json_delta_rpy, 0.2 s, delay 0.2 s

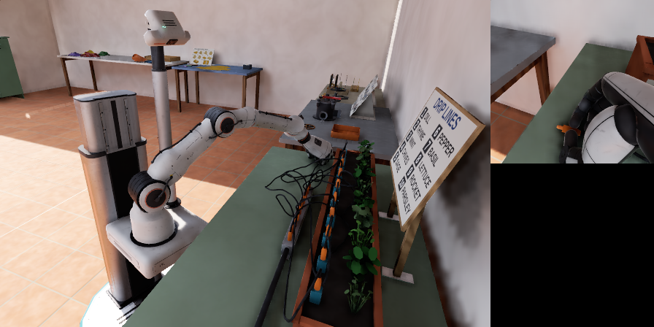R 251 876 798, -21 46 -86, 91 40 -1, 0, tips 25 52 154, 26 79 155, 9 62 100, -14 57 89, -30 57 80. Base. Camera 882 -432 1420, -60 68 -43, 74 67 3

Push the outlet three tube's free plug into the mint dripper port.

{"arm": {"position": {"x": -0.3, "y": -0.1, "z": 14.1}, "middle": {"middle_x": 0.1, "middle_y": 0.1, "middle_z": -2.6}, "ring": {"ring_x": 0.1, "ring_y": 0.6, "ring_z": -2.5}, "little": {"little_x": -0.4, "little_y": 0.2, "little_z": -2.0}}}
